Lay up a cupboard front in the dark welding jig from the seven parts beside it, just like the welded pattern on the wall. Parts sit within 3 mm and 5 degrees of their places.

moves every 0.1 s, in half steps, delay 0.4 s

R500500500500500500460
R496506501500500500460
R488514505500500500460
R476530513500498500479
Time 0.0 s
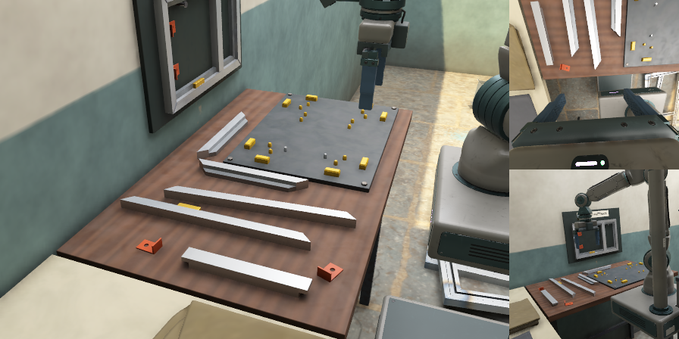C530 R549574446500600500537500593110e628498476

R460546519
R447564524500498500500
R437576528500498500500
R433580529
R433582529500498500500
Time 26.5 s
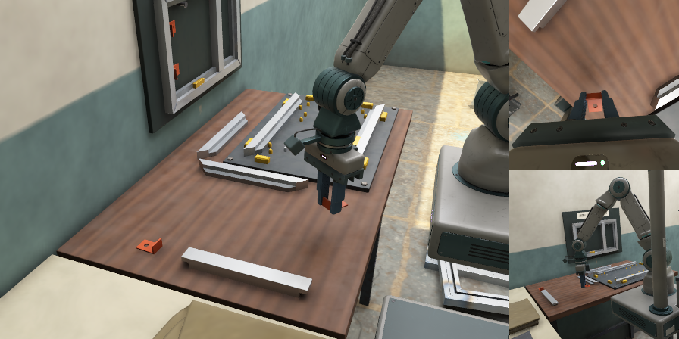C530 R534630448499600500445500583027e586507473

R512502618500468500500
R512502618500468500500
R514504617502470500500
R513510613502470500500
R511518604502472500500
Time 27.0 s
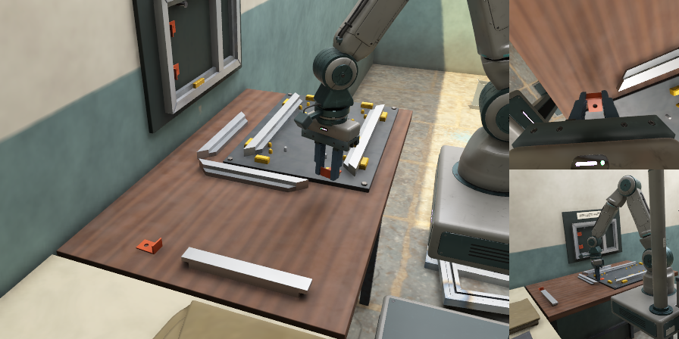C530 R537630474500600500426500568027e592505485

R508520584500478500500
R506518557500486500500
R503512530502492500500
R501506511
hold
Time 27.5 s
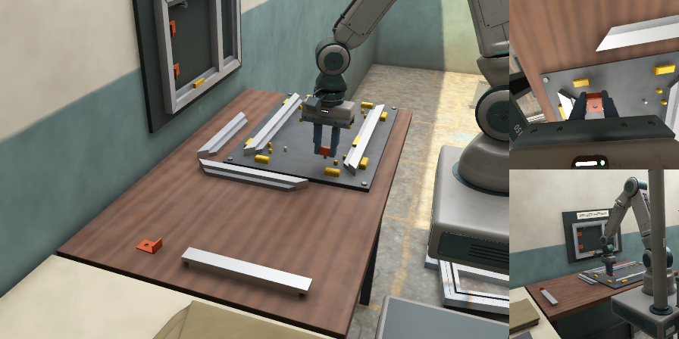C530 R541633505500600500410500544027e595506497

hold
R500504500
R498510500
R498516500
R498520500
R500522502
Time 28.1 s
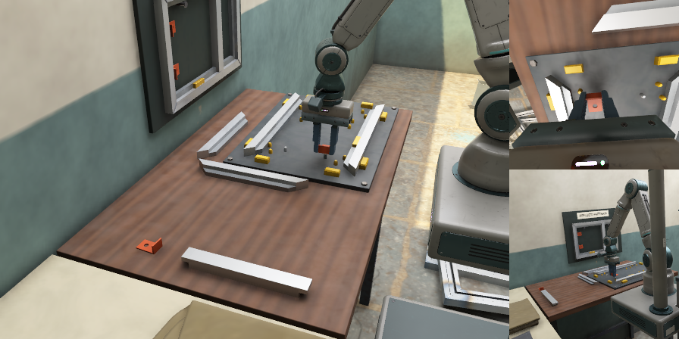C530 R541635511500600501408499540027e594507501

R500522502
R500518500
R500514498
hold
hold
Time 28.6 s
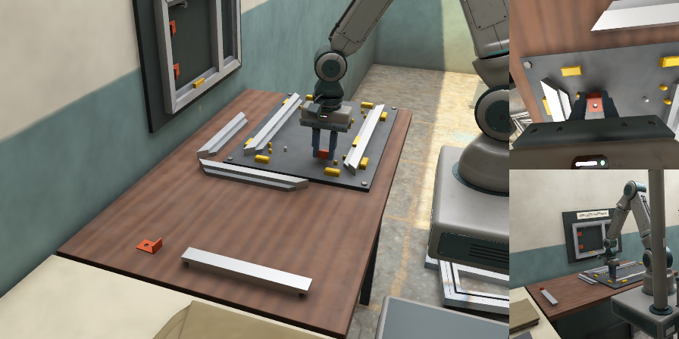C530 R541639511500600501408500540027e590509503

R500502500500500500510
R500502500500500500506
hold
R502488500
R500474500
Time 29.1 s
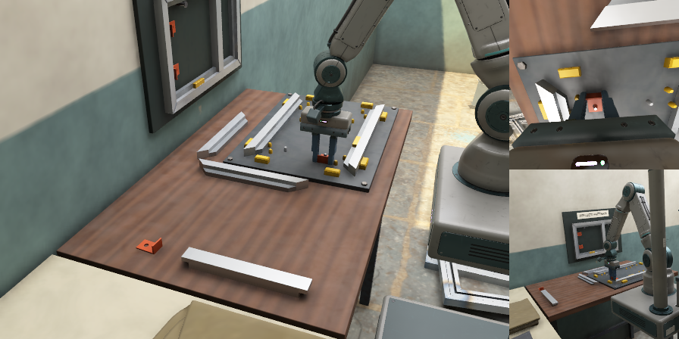C530 R541641511500600501408499540027e588510503

R497454497500502500500
R488444491498506500515
R464450470498518500500
R441466448498530501500
R422484431498540501500
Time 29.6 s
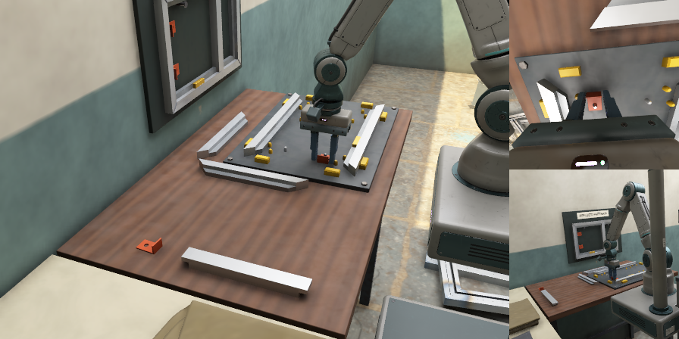C530 R541639511500600501408499540033e590509503

R416496425498546501500
R410502422498548501500
R410504422498548501500
R410504422498546501500
R412502424498546501500
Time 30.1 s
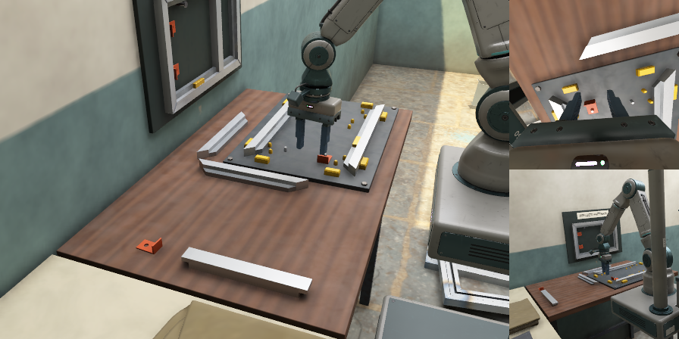C530 R532630503499600500415499553048e590507497

R410502422499548504500
R412502422499548504500
R412504422499546504500e444540459
R412504424499546504500
R412502424499548504500
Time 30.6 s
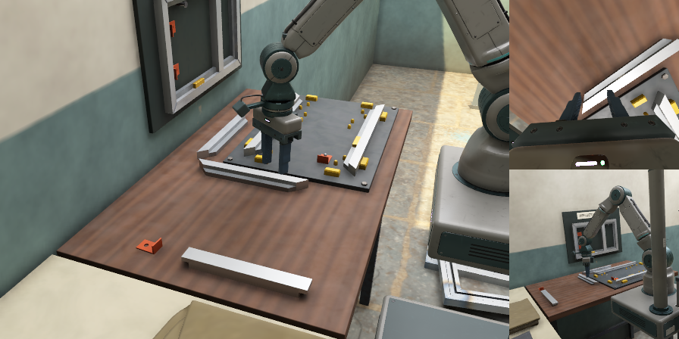C530 R507630482498600498447500585048e574514489

R410502424499548504500
R410502424499546504500
R412504424501546504500
R414502425501546504500
R414502425501546504500
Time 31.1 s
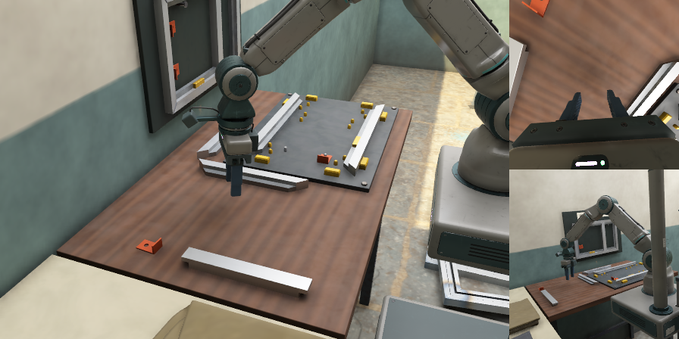C530 R485630463494600499485500599048e560525477

R416502432501544504500
R427504438501540504500
R448502454501528504500
R466500471500518502500
R483498487500508502500
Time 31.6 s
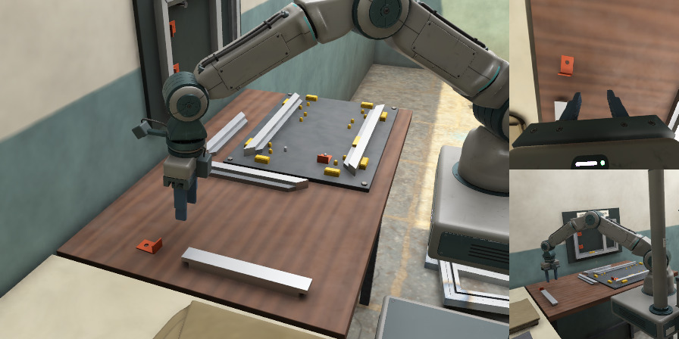C530 R462630444492600502526500597048e547543462

hold
hold
hold
hold
hold
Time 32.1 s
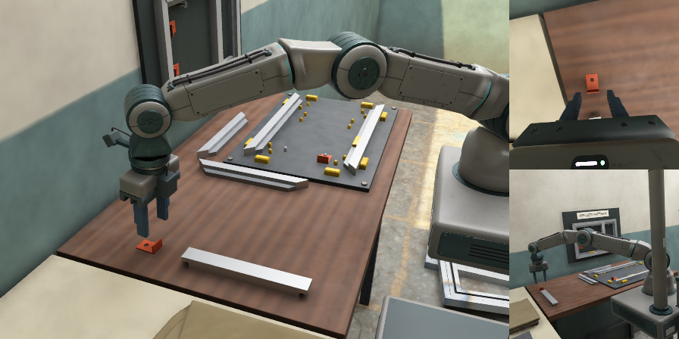C530 R450631434492600505547500588048e539564453

R500510500
R500524500
R500544498
R500554498
R500550498
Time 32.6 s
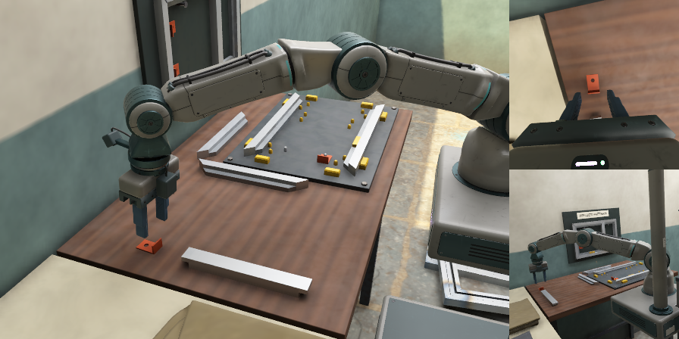C530 R450631434491599505547500588048e539563453

R500536500
R500516500
hold
R500500502
hold
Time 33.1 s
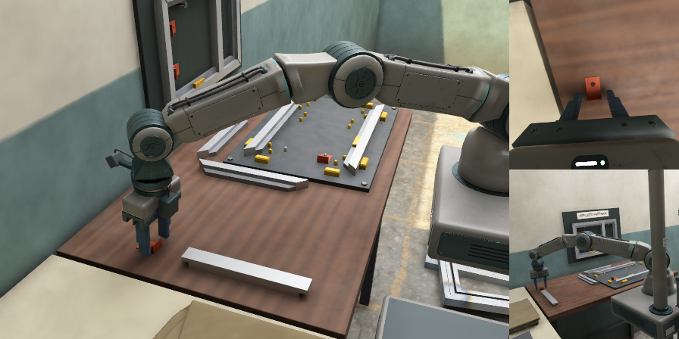C530 R450641433491600505547500588048e538567453

hold
R500498500500500500460
R500498500500500500460
R500500500500500500460
R500500500500500500490
R500494500500500500490
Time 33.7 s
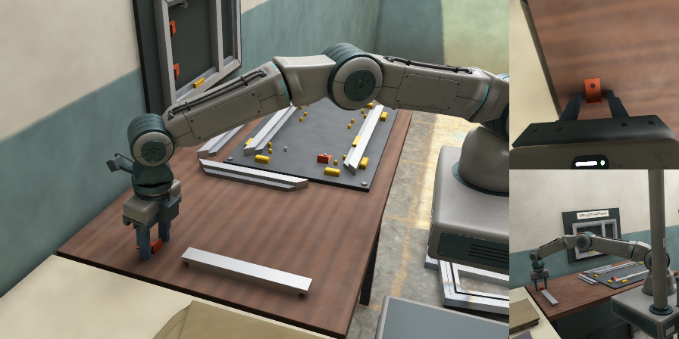C530 R450643433491599505547500588048e538568453

R500480500500500500490
R501460502
R505440505500502500500
R517436523500512500500
R537448550500526500500
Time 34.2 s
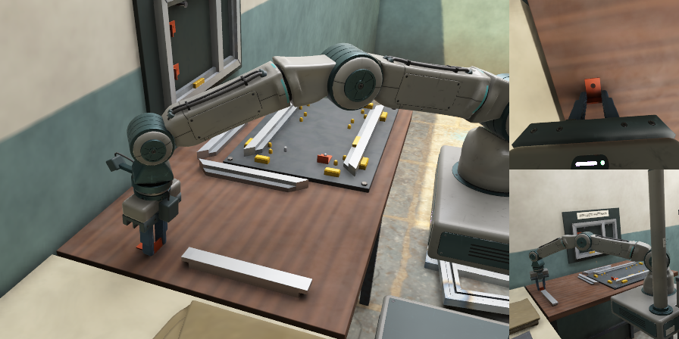C530 R450642433491599505547500588027e538568453

R557466576500536500500
R568482591500542500500
R573494595500546500500
R572498599500548498500
R573500597500548498500
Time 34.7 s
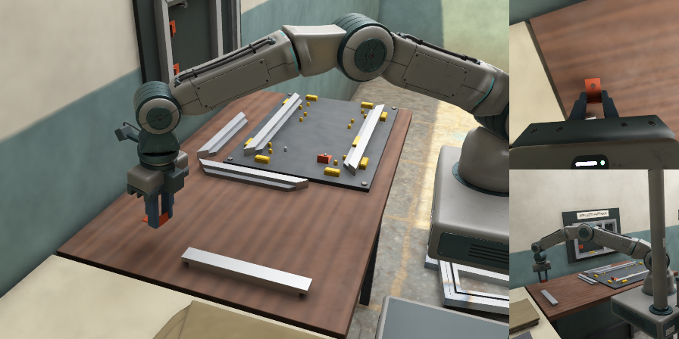C530 R455630440491599506557500582027e542556455

R572500599500548498500
R574500599500546500500
R575498597500546500500
R575498597500546498500
R573498597500548498500
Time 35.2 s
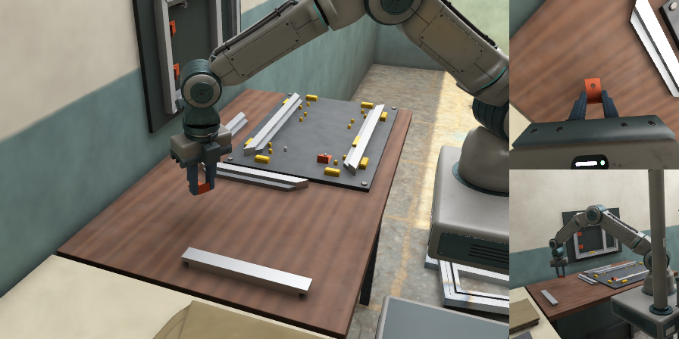C530 R473629464494599508585500553027e553534463

R572500599500548498500
R574500599500548500500
R573502597500546500500
R573504597500546500500
R570510592500544498500
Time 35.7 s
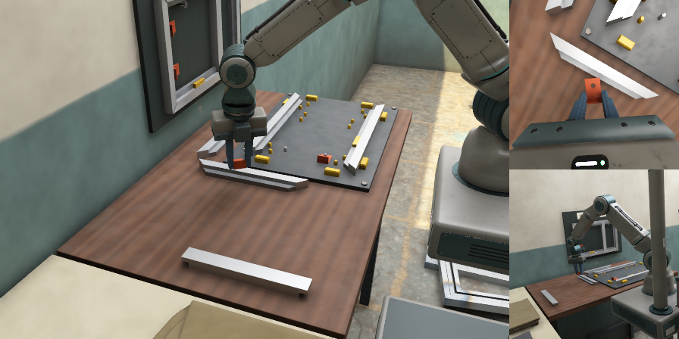C530 R490629486498600510598500519027e563523470

R567516587502542499500
R555520569502534500500
R536518546500524500500
R520510528500512500500
hold
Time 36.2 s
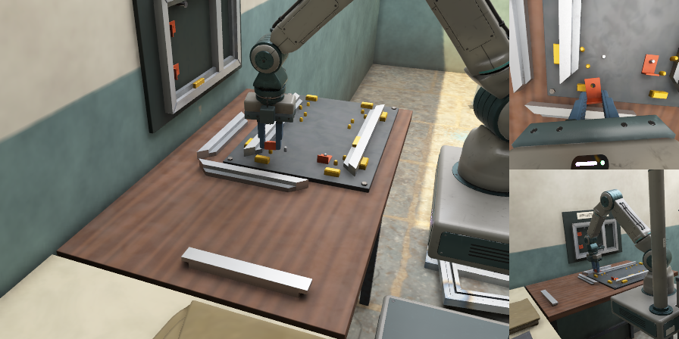C530 R508630510502600509598500478027e569517477

hold
hold
R500500500
hold
R500506500500502500500
